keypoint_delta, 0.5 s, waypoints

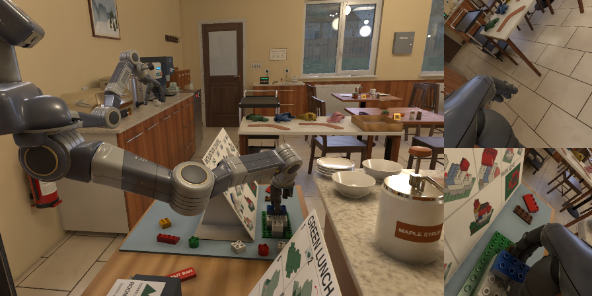R 167 476 885, 0 100 0, 12 0 99, 29, tips 14 23 124, 24 67 125, 6 67 124, -10 43 56, -22 41 51. L -337 191 1473, 0 100 0, -55 0 -83, 96, tips 15 12 123, 21 -106 124, 4 -106 125, -13 -107 122, -28 -104 102. Base. Camera 548, -1 29 96, 100 3 0

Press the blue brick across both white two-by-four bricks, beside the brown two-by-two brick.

R500502499498499483502499518t500493500i500513501m500509501r500498505l501498505 L500500500499500501501500499 B500499500
